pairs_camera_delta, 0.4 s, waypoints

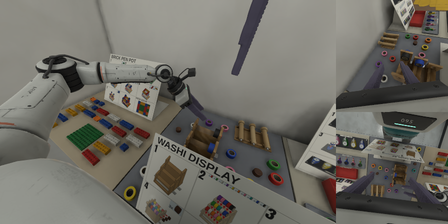R 178 -55 162, 0 77 63, -86 -32 39, 128. L 160 4 530, 69 57 45, -5 65 -76, 58. Base. Camera 514, 0 -77 -63

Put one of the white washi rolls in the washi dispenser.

R: position x=+0 y=+0 z=-1 | L: position x=-10 y=-13 z=+80 rotation rx=-1.5 ry=-11.4 rz=-11.0 | base forward=+0 left=+0 turn_left=+0.0
